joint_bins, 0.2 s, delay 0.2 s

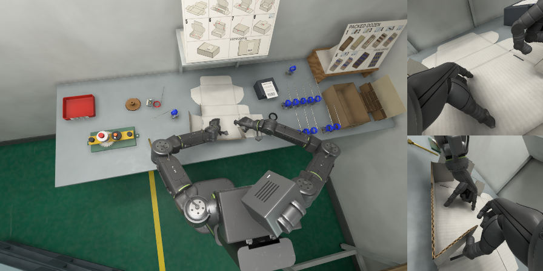R joints 52 60 -77 113 66 -30 9, 468 -128 61, 4 24 -97, 68 70 20, 27, tips 13 12 90, 13 67 91, 5 37 62, -8 34 55, -18 33 50. L joints 69 27 -104 98 25 -44 104, 507 -26 10, -4 -41 -91, -99 11 0, 63, tips 14 12 103, 13 -90 103, 6 -37 62, -9 -34 56, -18 -33 50. Torso joints 823. Base. Camera 142 246 1133, 27 -14 -95, -16 -98 9

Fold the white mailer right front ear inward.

128 128 128 128 128 128 128 85 128 128 128 128 128 128 128 128 128 128 128 128 128 128 128 128 128 128 128 128 128 128 153 127 127 128 128 128 128 128 128 128 128 128 128 128 128 128 128 128 128 128
